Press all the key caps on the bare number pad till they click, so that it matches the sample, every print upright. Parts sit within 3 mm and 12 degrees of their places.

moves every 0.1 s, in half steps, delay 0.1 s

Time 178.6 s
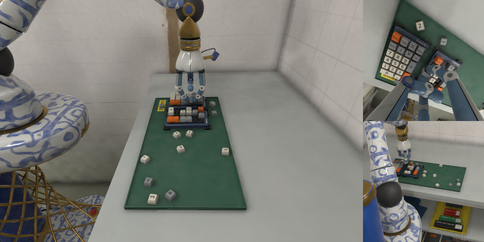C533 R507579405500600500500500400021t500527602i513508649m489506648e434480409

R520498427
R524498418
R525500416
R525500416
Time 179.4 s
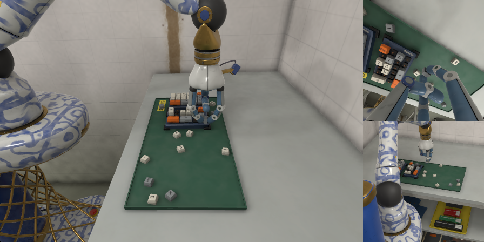C533 R516579374500600500500500400021t500527602i513508649m489506648e444484394

R504506489
R501516496
R500526500
R500532500e511516510
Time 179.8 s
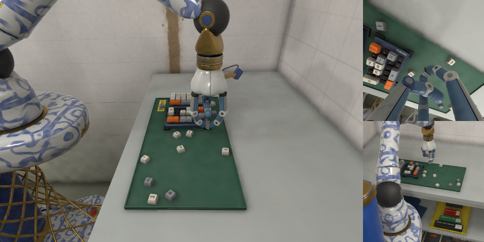C533 R517583372500600500500500400021t500527602i513508649m489506648e446485394

R500528500
R498520500
hold
R500502500
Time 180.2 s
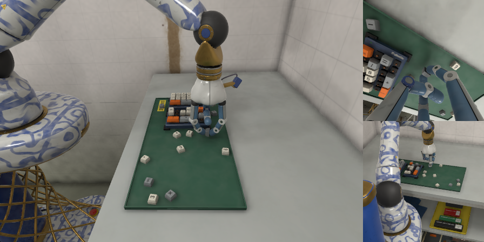C533 R517587372500600500499500400021t500527602i513508649m489506648e447488395

hold
hold
Rt500500498m504498499
Rt500501499m506497498
R500502500t500501500m506497497
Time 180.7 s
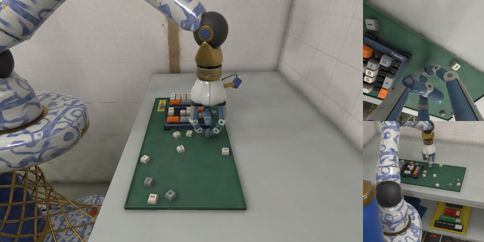C533 R517587372500600500499500400021t500527601i513508649m489505648e447488395

R500506500t500501501i497500499m508498496
R500508500t500500501m508500497
R500508500m508501497
R500510500
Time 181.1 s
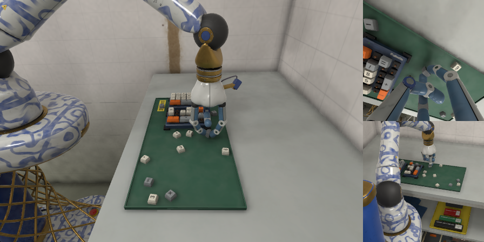C533 R517589372500600500499500400021t500528602i515509649m492504646e448488395

R500510500
R498508500
R498506500
hold
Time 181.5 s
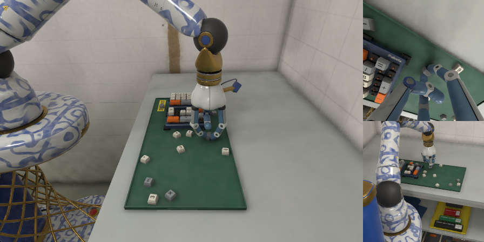C533 R517591372500600500499500400021t500528602i516509650m493505646e448489395

R500500500
hold
hold
hold
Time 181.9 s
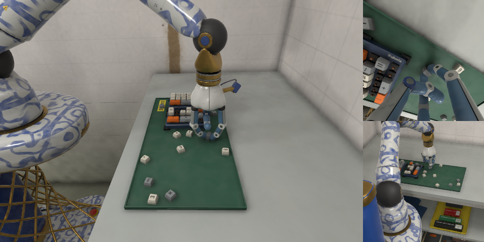C533 R517591372500600500499500400021t500528602i516509650m493505646e448489395

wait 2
Rt500499499i502501500m497502500
Ri504502500
Rt500500498m497502500
Rm497502500
Rt500501500i501500499m497501500
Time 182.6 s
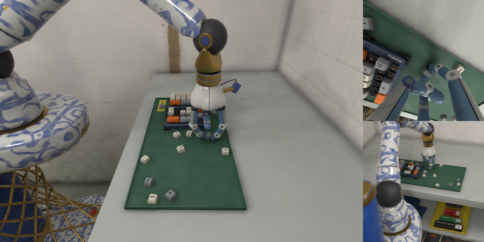C533 R517591372500600500499500400025t500528601i519511650m490506646e448489395

Rt500500501i502501499m497501500
Rt500500502m497501500
Ri502501499m497502500
Ri500500499m496502500
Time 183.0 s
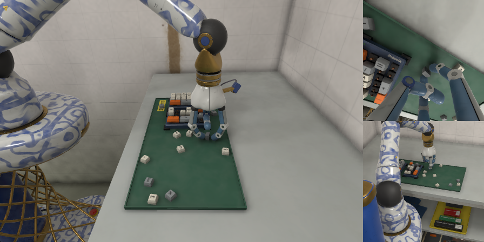C533 R517591372500600500499500400029t500528602i521512649m487508646e448489395

Rm496502501
Ri499499499m495502501
Rm496502501
Rt500500499
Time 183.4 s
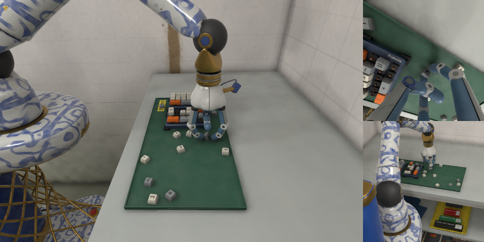C533 R517591372500600500499500400032t500528602i520511647m482510646e448489395

R500496498t500501500
R500492498
R501486496500502502500t500500501
R501476494
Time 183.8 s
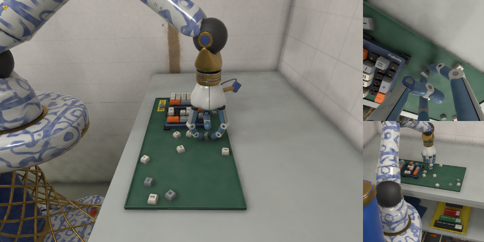C533 R517590372500600500499500400033t500529602i520511647m481511647e448489394

R500470492
R501474494
R501484496t500500499
hold
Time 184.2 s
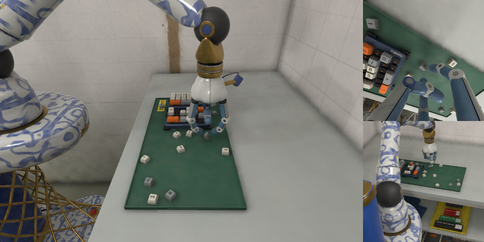C533 R517584371500600500499500400033t500528603i520511647m481511647e447487394

hold
hold
Rt500500501
Rt500481528i497499500m502499500
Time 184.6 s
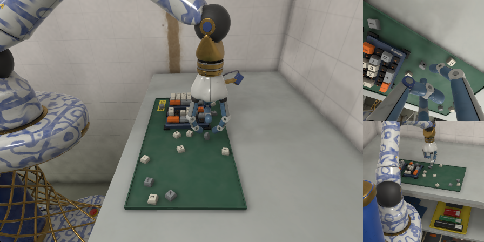C533 R517584371500600500499500400033t500528602i520511647m481511647e447487394

Rt500458542i499499500m501499500
Rt500456537
hold
Rt500486506
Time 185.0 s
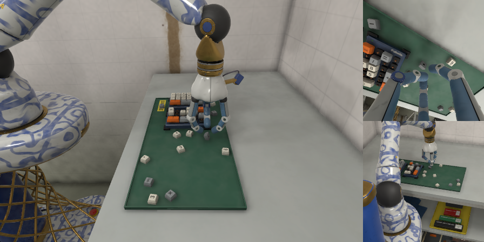C533 R517584371500600500499500400020t500488643i518510647m482510647e447487394

hold
Rt500498500
Rt500498501
hold
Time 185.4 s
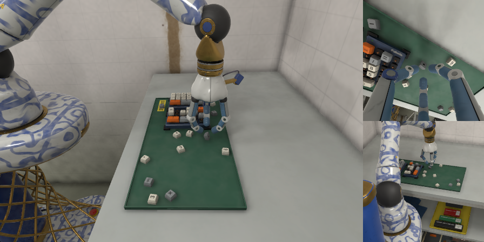C533 R517584371500600500499500400027t500479647i518510647m481510647e447487394

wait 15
R502498500500512500500t500498500i502502500m498502500
R502498501500528498500t500492500i507505500m493504500
R506500501500550498500m493505500
R508500500500570500500
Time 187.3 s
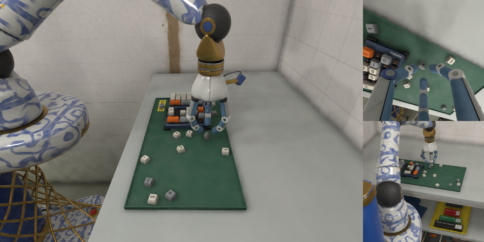C533 R517584371500600500484500401035t500474647i522513647m478513647e447488395

R510500500500578500500
R509500502500570498500t500499499
R506502501498548499500i501500499
R502504500498528500500
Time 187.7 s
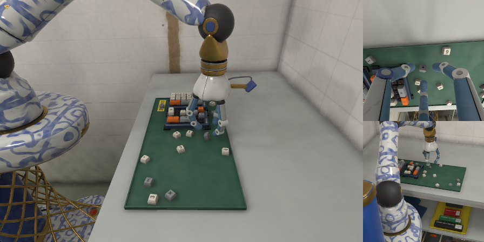C533 R519584371500600500436500423043t500471647i525515647m474515647e449491398

R500506500
R500506500
R500504500
hold
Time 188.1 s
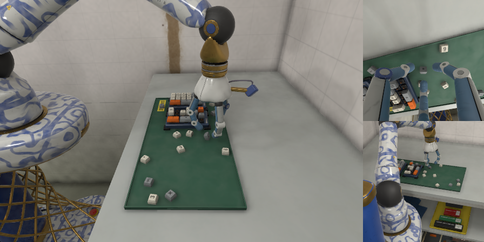C533 R519585371500600500430500429044t500470646i526515646m474515647e449492398

hold
R500500500
R500504500
R500508500
R500510500
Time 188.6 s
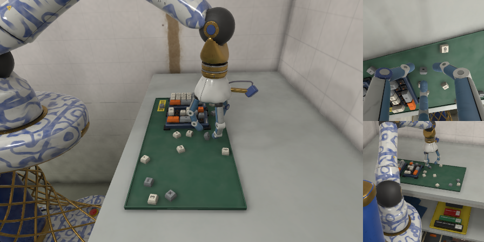C533 R519586371500600500430500428044t500470646i526515646m474515647e449492398

R500510500
R500510500
R500512500
R500512498
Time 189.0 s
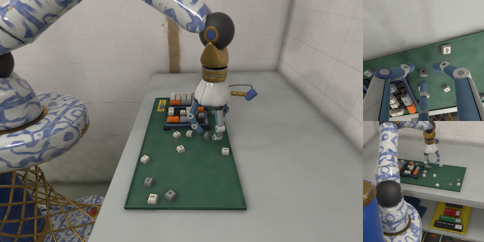C533 R520589371500600500430500428044t500470646i526515646m474515647e450493399

R500510498
R502506500
R506502499
R510500498
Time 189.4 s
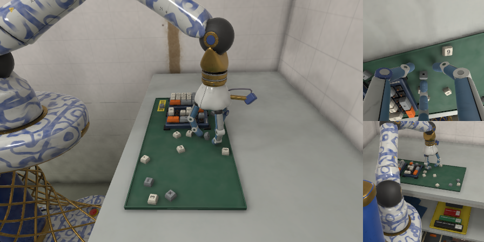C533 R520590371500600500430500428044t500470646i526515646m474515647e451494398

R510498498
R508498498
R510496498
R510496498
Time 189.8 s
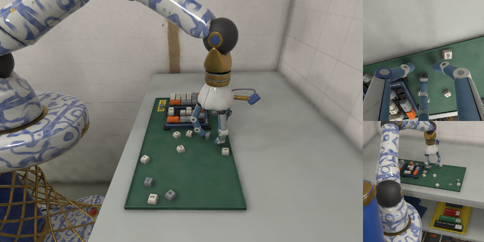C533 R522590370500600500430499429044t500470646i526515646m474515647e452496397

R508496498
R508496498
R509496496
R509498496
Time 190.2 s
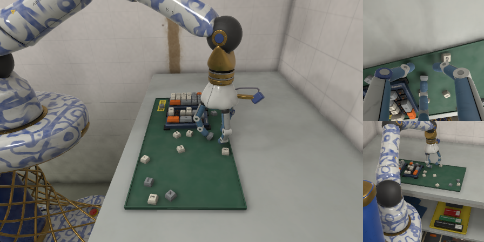C533 R524589370500600500430500429044t500470646i526515646m474515647e453497396

R510498498
R510498498
R510496498
R506496499
